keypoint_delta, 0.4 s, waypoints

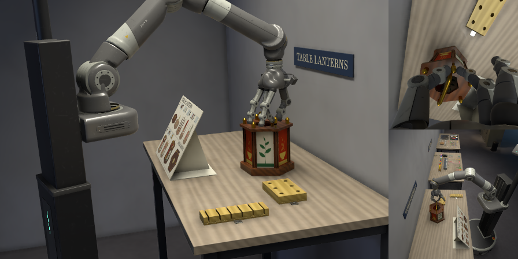R 274 387 1774, 0 100 0, -83 0 -56, 11, tips 0 -17 176, 30 95 177, 0 17 178, -30 96 176. Base. Camera 614, -1 23 97, 100 6 0

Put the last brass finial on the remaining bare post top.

R501508499491500495509500507t500510496i500501499m500485494r500500500 B500500500
